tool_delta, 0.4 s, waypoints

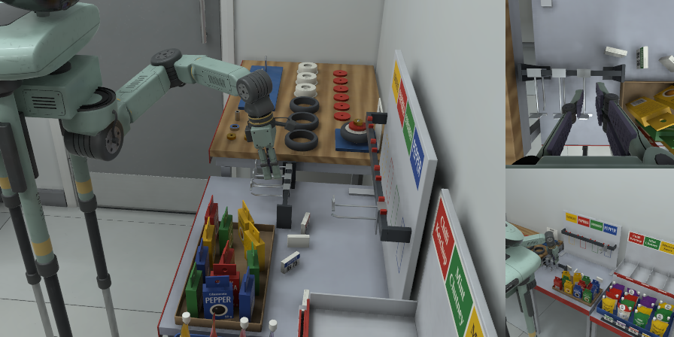R 52 781 1265, 20 98 -2, -11 0 -99, 20. Base. Camera 918, 0 52 85, 100 0 0

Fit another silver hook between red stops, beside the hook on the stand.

R494489517500500500500 B500500500
